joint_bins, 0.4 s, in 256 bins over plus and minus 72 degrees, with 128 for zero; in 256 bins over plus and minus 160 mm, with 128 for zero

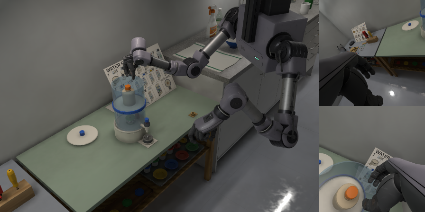R joints 46 -7 73 -39 -108 64, 613 -305 379, -2 8 -100, 24 -97 -8, 38, tips 15 20 124, 23 73 125, 5 73 125, -11 40 66, -27 38 59. L joints 16 32 129 40 -101 10, 481 330 396, 0 0 -100, -97 26 0, 51, tips 15 -14 125, 23 -80 126, 5 -80 125, -11 -40 66, -27 -38 59. Torso joints 561. Base. Camera 945 1213 1245, -25 -78 -57, -95 33 -3

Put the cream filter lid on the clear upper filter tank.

100 139 183 153 132 80 100 128 128 128 128 128 128 128 128 128 128 128 128 128 128 128 128 128 128 128 128 128 137 128 128 128 128 128 128 128 128 128 128 128 128 128 128 128 128 128 128 128
